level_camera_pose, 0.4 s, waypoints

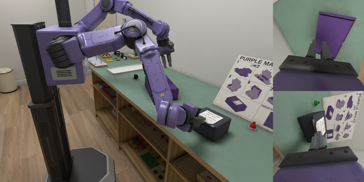R 258 385 583, 74 42 53, 34 -91 25, 0. L 186 287 1000, 26 96 3, -96 27 -13, 20. Base. Camera 1274, 1 42 91, 100 -1 0
R565596396574542553534409525000 L547572500526596503404527487020 B500500500

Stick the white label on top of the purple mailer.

R565591396573542553534409525005 B500500499
